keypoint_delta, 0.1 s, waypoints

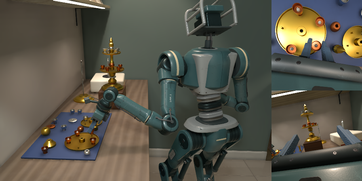R 227 366 1467, -91 -38 17, 18 -1 98, 110. L -218 522 995, -50 87 4, 8 0 100, 27. Base. Camera 577, 0 31 95, 100 0 0

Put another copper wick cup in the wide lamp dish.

R500500500 L500507499500501496500501508 B500500500
